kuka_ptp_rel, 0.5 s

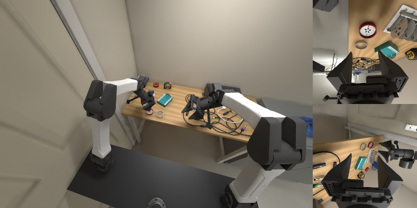R joints 15 24 90 48 47 21, 409 -76 967, 5 72 -70, -3 70 72, 75. L joints 8 29 92 43 62 -58, 482 194 878, 17 -50 -85, 94 35 -1, 75. Camera 28 19 1501, 61 15 -78, 24 -97 0

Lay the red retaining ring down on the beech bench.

END
